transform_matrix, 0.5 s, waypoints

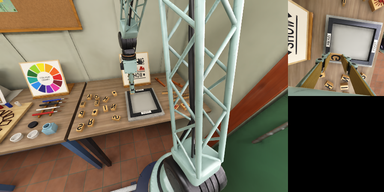R 625 -44 106, -1 1 -100, -95 30 1, 49. Base. Head -29 43. Camera 52 169 584, 64 -36 -68, -49 -87 0
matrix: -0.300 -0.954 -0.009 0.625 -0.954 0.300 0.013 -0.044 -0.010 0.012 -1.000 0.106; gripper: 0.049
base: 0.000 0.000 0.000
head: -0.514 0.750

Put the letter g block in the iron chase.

matrix: -0.299 -0.954 -0.002 0.625 -0.954 0.299 0.002 -0.046 -0.002 0.003 -1.000 0.095; gripper: 0.039
head: -0.512 0.751
